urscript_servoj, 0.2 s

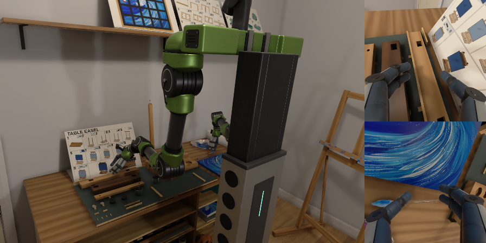R joints 28 20 76 -11 -82 -143, 524 -444 79, -16 34 -93, -39 84 37, 54, tips 0 -36 146, 12 35 147, -12 35 147. L joints -9 4 87 143 43 -10, 601 279 89, 24 65 -72, 95 -33 2, 60, tips 0 39 145, 12 -38 147, -12 -38 147. Torso joints 673. Base. Camera -619 762 773, 75 -59 -29, -61 -79 6
servoj([0.4872, 0.3497, 1.3265, -0.1928, -1.4229, -2.4875]) # right
rq_move(145) # right
set_thumb([0.000, -0.036, 0.146]) # right
set_index([0.012, 0.035, 0.147]) # right
set_middle([-0.012, 0.035, 0.147]) # right
servoj([-0.1580, 0.0616, 1.5209, 2.4983, 0.7509, -0.1733]) # left
rq_move(134) # left
set_thumb([0.000, 0.039, 0.145]) # left
set_index([0.012, -0.038, 0.147]) # left
set_middle([-0.012, -0.038, 0.147]) # left
set_torso([0.673])
set_base([0.000, 0.000, 0.0000])

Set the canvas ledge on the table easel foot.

servoj([0.4871, 0.3492, 1.3273, -0.1929, -1.4230, -2.4874]) # right
rq_move(144) # right
servoj([-0.0604, 0.1905, 1.4595, 2.6545, 0.9600, -0.0901]) # left
rq_move(133) # left
